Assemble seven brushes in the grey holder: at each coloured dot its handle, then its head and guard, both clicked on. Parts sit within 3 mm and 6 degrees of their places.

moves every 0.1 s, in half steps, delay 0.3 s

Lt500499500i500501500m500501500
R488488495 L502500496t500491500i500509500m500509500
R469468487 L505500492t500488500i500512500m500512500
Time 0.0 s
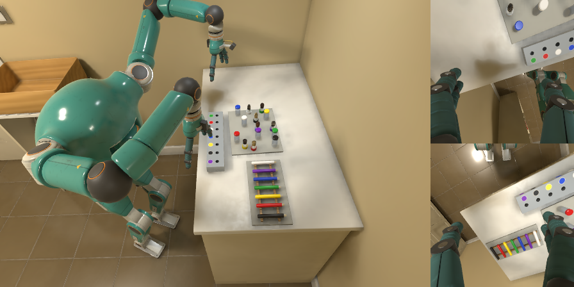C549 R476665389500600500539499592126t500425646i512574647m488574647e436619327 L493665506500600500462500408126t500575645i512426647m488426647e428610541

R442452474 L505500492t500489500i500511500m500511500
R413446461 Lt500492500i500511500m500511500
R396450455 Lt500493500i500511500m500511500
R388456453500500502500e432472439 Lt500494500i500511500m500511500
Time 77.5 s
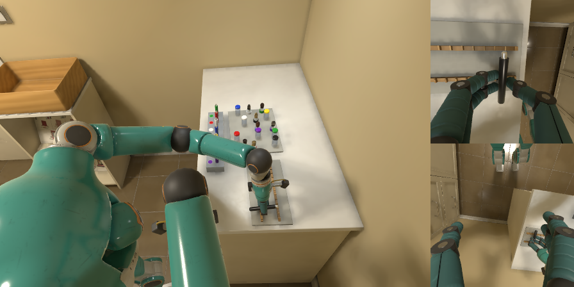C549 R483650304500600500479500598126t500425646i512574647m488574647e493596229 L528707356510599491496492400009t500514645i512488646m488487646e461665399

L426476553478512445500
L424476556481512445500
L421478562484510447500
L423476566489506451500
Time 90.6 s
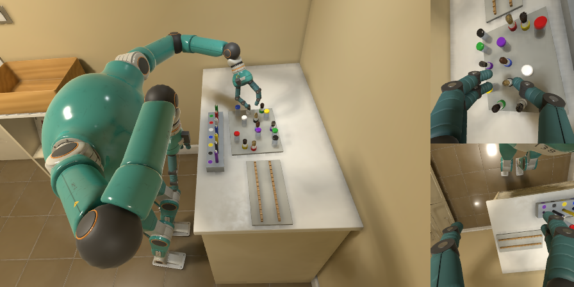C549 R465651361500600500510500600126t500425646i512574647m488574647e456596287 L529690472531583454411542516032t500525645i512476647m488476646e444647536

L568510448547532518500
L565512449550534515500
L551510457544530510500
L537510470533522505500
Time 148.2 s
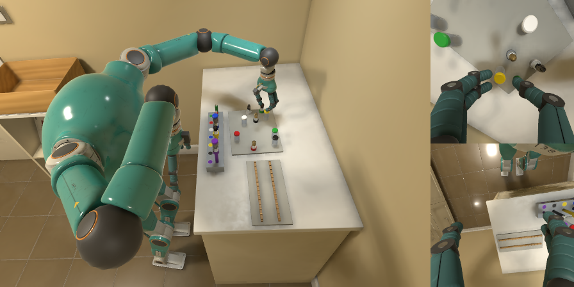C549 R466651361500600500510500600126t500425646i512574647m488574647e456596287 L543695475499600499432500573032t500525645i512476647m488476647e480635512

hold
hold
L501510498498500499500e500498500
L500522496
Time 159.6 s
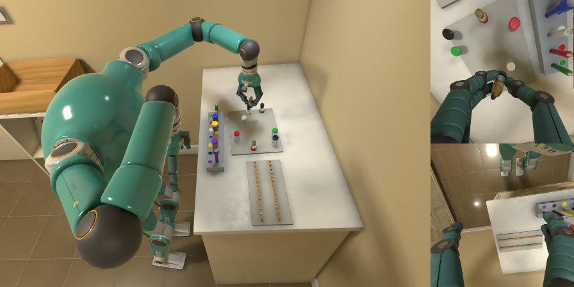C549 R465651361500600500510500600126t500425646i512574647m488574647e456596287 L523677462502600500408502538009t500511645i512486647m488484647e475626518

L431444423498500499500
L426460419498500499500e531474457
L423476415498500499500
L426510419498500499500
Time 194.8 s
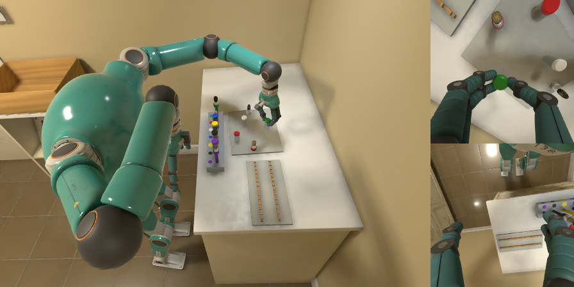C549 R465651361500600500510500600126t500425646i512574647m488574647e456596287 L541692451501600500432501574014t500515644i512484646m488485646e487635502

L410430549
L409434550497500501500
L406438551
L406446553497498501500
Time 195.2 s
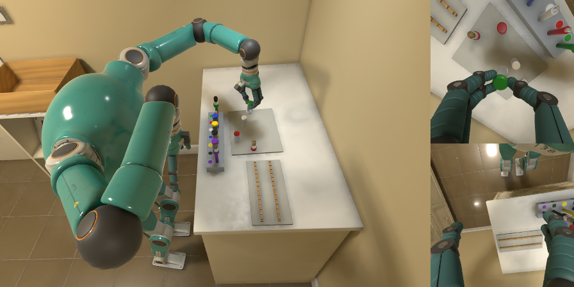C549 R466651361500600500510500600126t500425646i512574647m488574647e456596287 L523676461503600498433503574014t500515644i512484646m488485646e475624518

L403466554
L404492553498500499500
L432520536
L467536516
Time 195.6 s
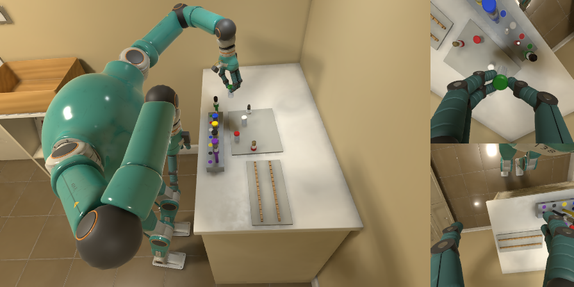C549 R466651361500600500510500600126t500425646i512574647m488574647e456596287 L503662471503600497432504573014t500515644i512484646m488485646e456613531

L491528505
hold
hold
hold
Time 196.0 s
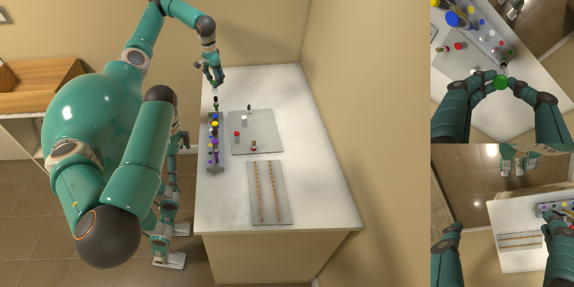C549 R465651361500600500510500600126t500425646i512574647m488574647e456596287 L488665479504600497432505573014t500515644i512484646m488485646e436604536

L501506498498500499500
L501514498497500497500
L498528499
L498540499
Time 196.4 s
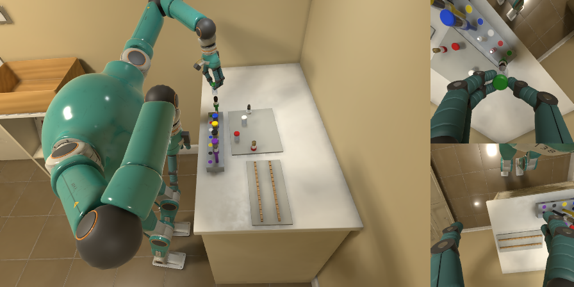C549 R465651361500600500510500600126t500425646i512574647m488574647e456596287 L488666479504600497432505573014t500515644i512484646m488485646e436604536

L500546500
L500546500
L500540500
L500532500
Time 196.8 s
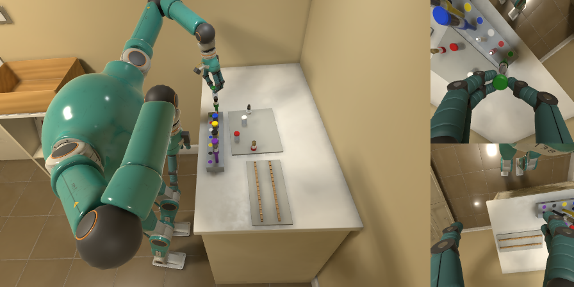C549 R465651361500600500510500600126t500425646i512574647m488574647e456596287 L488671479505600495432507573014t500515644i512484646m488485646e436605536

L501522498
L498518499t500477489m500521491
L497518501
L498514504t500476488i500521492m500520492
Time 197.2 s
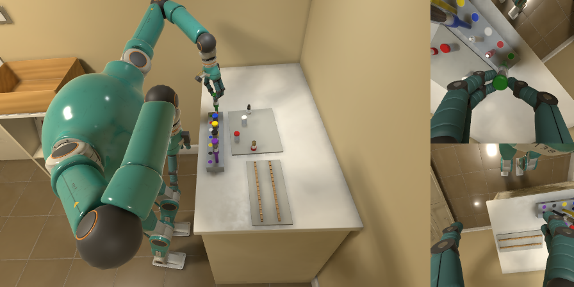C549 R465651361500600500510500600126t500425646i512574647m488574647e456596287 L488680479506600495432507573013t500515644i512484646m488485646e437607537

L498502504
L497490501
L499490502
L500492500
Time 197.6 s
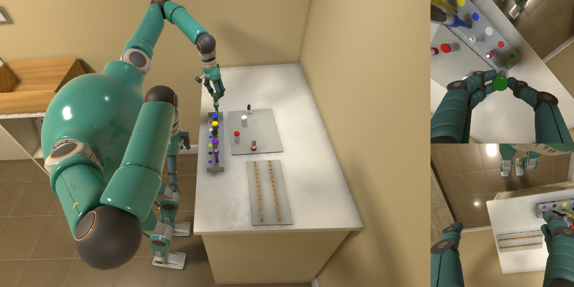C549 R465651361500600500510500600126t500425646i512574647m488574647e456596287 L488680479506600495432508573013t500515644i512484646m488485646e438607537

L500496500
hold
hold
L500502500t500482492i500516494m500515494
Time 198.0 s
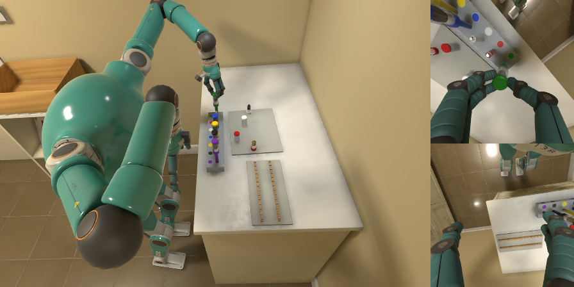C549 R466651361500600500510500600126t500425646i512574647m488574647e456596287 L488679479505600495432507573014t500515644i512483647m488485646e437607536

L500504500t500494497i500506498m500505498
Lt500501500i500499500m500499500
Lt500502500i500498500m500498500
Lt500502500i500497500m500497500
L500496500t500503500i500496500m500496500
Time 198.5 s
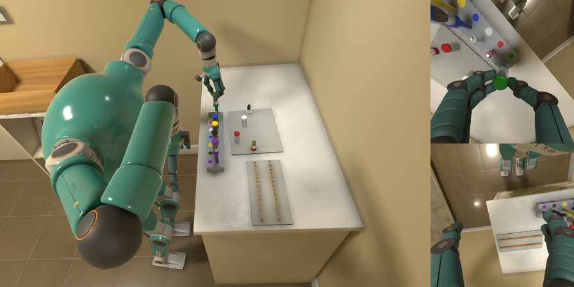C549 R465651361500600500510500600126t500425646i512574647m488574647e456596287 L488679479505600495432507573015t500516645i512483647m488485646e437607536

L500472500t500507500i500494500m500493500
L504446495i500496500m500495500
L523448471
L546470443502500501500t500501501e594540479
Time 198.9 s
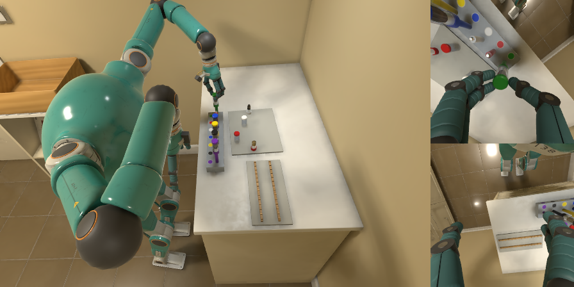C549 R465651361500600500510500600126t500425646i512574647m488574647e456596287 L488679479505600496432507573021t500519645i512480647m488481646e437607536

L566504422503500503500t500500501e629560462
L575530410
L575550406503500503500
L572550407504502502500
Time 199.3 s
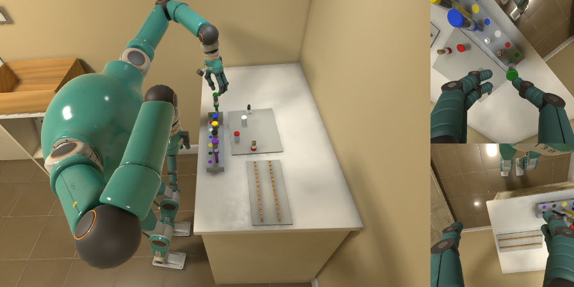C549 R465651361500600500510500600126t500425646i512574647m488574647e456596287 L493670473505600496432507573031t500525645i512476647m488477647e446610535

L570556408
L571560411502500501500
L569566414502500501500
L564570421502500501500
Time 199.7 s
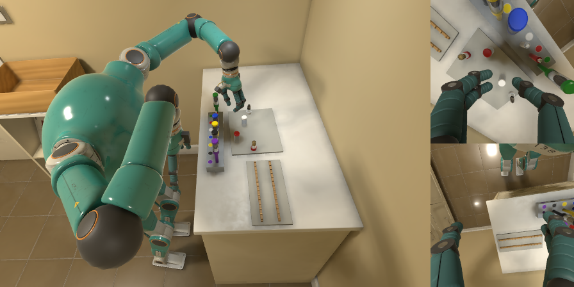C549 R466651361500600500510500600126t500425646i512574647m488574647e456596287 L509678454502600498432503574031t500525646i512476647m488476647e473624520

L547564442
L526550465
L510528487
L503510497
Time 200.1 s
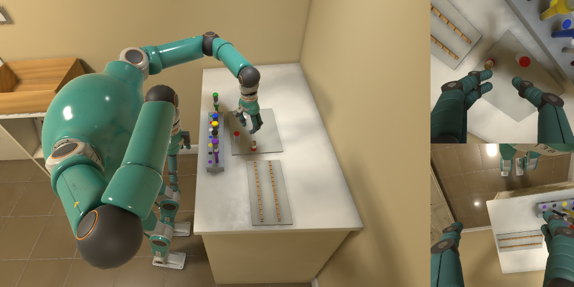C549 R466651361500600500510500600126t500425646i512574647m488574647e456596287 L524692435500600500432500574031t500525646i512476647m488476647e488635500

hold
hold
L499522502502502501500
L499546502
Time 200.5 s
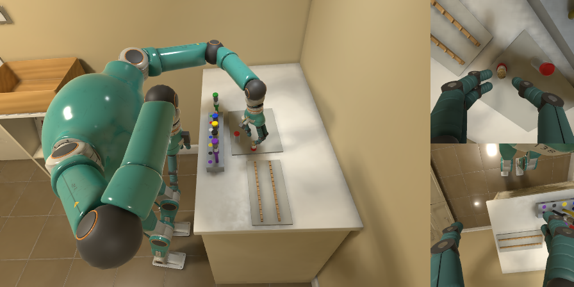C549 R465650361500600500510500600126t500425646i512574647m488574647e456596287 L528699431501600500432501574031t500525646i512476647m488476647e491639495

L499558502499500502500
L500554500
L500536500
L500516500t500495500i500505500m500504500
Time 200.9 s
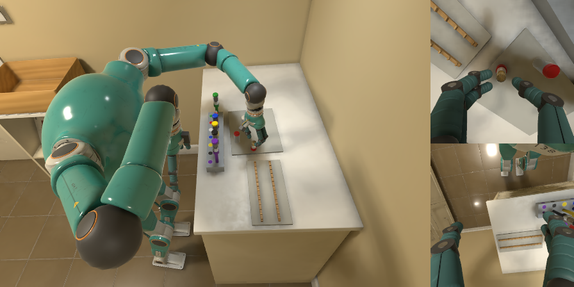C549 R465651361500600500510500600126t500425646i512574647m488574647e456596287 L528702431500600501433500574031t500525646i512476647m488476647e490642494

L500504500t500494500i500506500m500505500
Lt500494500i500506500m500505500
Lt500494500i500506500m500505500
Lt500494500i500506500m500505500
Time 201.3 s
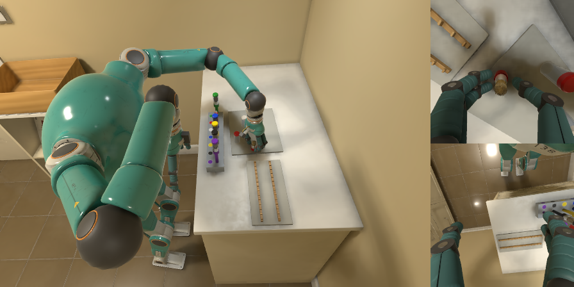C549 R465651361500600500510500600126t500425646i512574647m488574647e456596287 L528712431500600500433500574030t500524646i512477647m488477647e490646494

Lt500494500i500506500m500505500
Lt500495500i500506500m500505500
Lt500495498i500504498m500503499
Lt500489495i500509496m500508497
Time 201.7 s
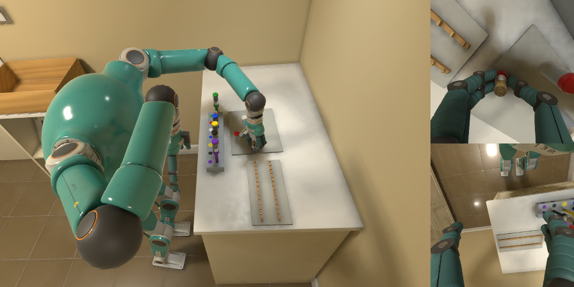C549 R465651361500600500510500600126t500425646i512574647m488574647e456596287 L528712431500600500433500574015t500516646i512484647m488483647e490646494

Lt500482491i500513494m500513494
L497496501t500481490i500514493m500515493
L490474509t500481491i500516494m500516494e496478514
L481446520
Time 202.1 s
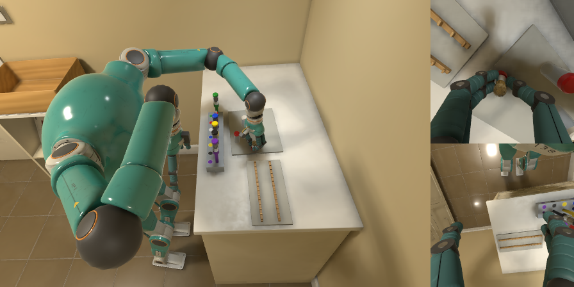C549 R465651361500600500510500600126t500425646i512574647m488574647e456596287 L528712431500600500433500574011t500514646i512487647m488485647e490646494

L462424538499500497500
L439418557i500515493
L430416568498500499500
L424422572496500498500
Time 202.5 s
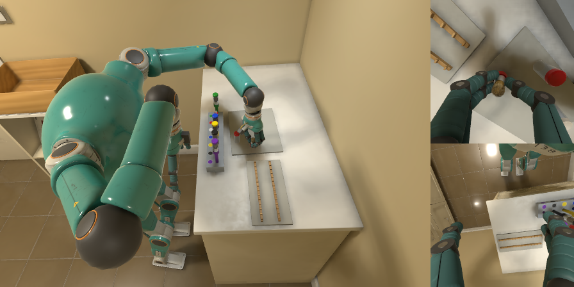C549 R466650361500600500510500600126t500425646i512574647m488574647e456596287 L526708432500600500433500574009t500512645i512487647m488485646e489642497

L420430575
L417438578498500499500
L414452581496500498500
L414468581
